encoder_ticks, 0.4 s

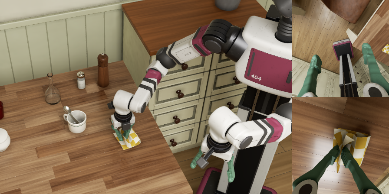R joints -16 43 95 43 -78 -46, 244 -488 25, 0 1 -100, -71 71 0, 2. L joints 91 -5 31 -162 114 -149, 524 -67 386, 0 0 -100, 0 -100 0, 100. Torso joints 840. Camera 1413 51 1532, -66 -26 -70, -40 91 5
1862,2539,3130,2540,1161,1520,2,3079,1986,2402,201,3343,353,100,840

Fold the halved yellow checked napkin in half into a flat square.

1867,2530,3118,2532,1165,1507,0,3083,1986,2394,202,3340,352,100,840
